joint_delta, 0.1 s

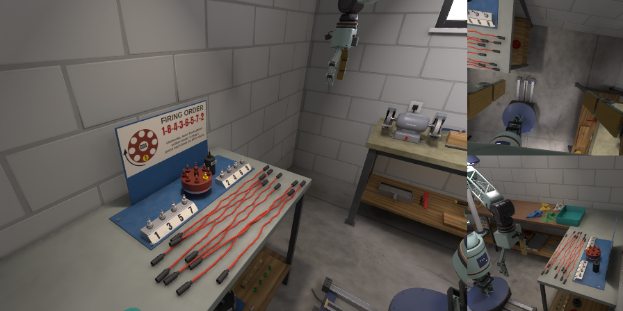R joints 20 29 85 0 65 -20, 787 -269 424, 1 0 -100, 0 -100 0, 176. Torso joints 143. Base. Camera 475 1042 661, 51 -73 -47, -81 -58 2

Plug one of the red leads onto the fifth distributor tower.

R499502496499505501500 B539500500
